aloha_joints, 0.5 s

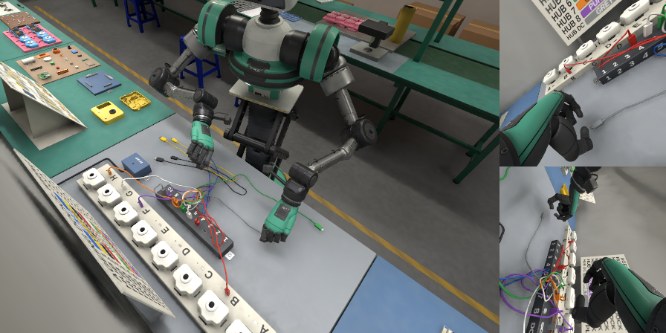R joints 45 33 -57 122 7 -65 7, 519 -17 153, 65 -19 -74, 53 81 26, 14, tips 17 27 107, 17 67 107, 6 43 75, -10 40 66, -21 39 59. L joints 31 46 -26 98 41 -65 17, 561 282 41, 0 1 -100, -99 15 0, 9, tips 18 -30 106, 18 -64 108, 6 -43 74, -10 -40 66, -22 -39 60. Torso joints 273. Base. Camera 971 359 796, -62 -25 -74, -44 90 6
[0.543, 0.803, -0.457, 1.704, 0.722, -1.138, 0.294, 0.10, 0.018, -0.030, 0.106, 0.018, -0.064, 0.108, 0.006, -0.043, 0.074, -0.010, -0.040, 0.066, -0.022, -0.039, 0.060, 0.792, 0.581, -0.996, 2.125, 0.117, -1.135, 0.121, 0.14, 0.017, 0.027, 0.107, 0.017, 0.067, 0.107, 0.006, 0.043, 0.075, -0.010, 0.040, 0.066, -0.021, 0.039, 0.059, 0.273, 0.000, 0.000, 0.000]

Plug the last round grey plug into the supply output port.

[0.542, 0.804, -0.456, 1.704, 0.723, -1.137, 0.293, 0.10, 0.018, -0.029, 0.106, 0.018, -0.064, 0.108, 0.006, -0.043, 0.074, -0.010, -0.040, 0.065, -0.021, -0.039, 0.060, 0.773, 0.460, -1.072, 2.140, -0.100, -1.257, 0.174, 0.15, 0.017, 0.027, 0.106, 0.017, 0.067, 0.108, 0.006, 0.044, 0.075, -0.010, 0.040, 0.066, -0.021, 0.039, 0.059, 0.273, 0.000, 0.000, 0.000]
